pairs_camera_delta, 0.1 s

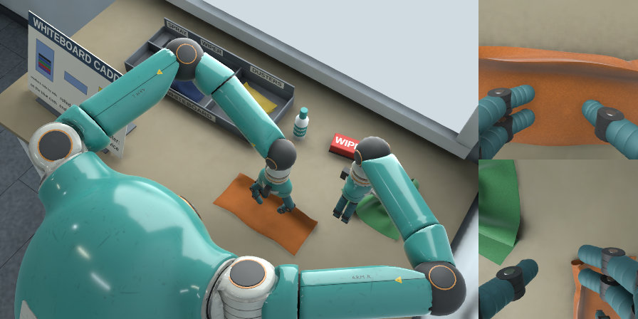R 268 115 1273, -3 54 84, -60 66 -45, 34, tips 0 -26 146, 12 25 147, -12 25 147. L 84 114 1371, -3 53 85, 80 52 -30, 40, tips 0 29 145, 12 -28 147, -12 -28 146. Base. Camera 1264, 3 -53 -85

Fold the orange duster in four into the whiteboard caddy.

R: position x=+0 y=+0 z=+0 grip=+1 thumb thumb_x=+0 thumb_y=+0 thumb_z=+0 index index_x=+0 index_y=+0 index_z=+0 middle middle_x=+0 middle_y=+0 middle_z=+0 | L: position x=-1 y=+8 z=+13 rotation rx=+0.1 ry=+0.1 rz=-0.1 grip=-1 thumb thumb_x=+0 thumb_y=+0 thumb_z=+0 index index_x=+0 index_y=+0 index_z=+0 middle middle_x=+0 middle_y=+0 middle_z=+0
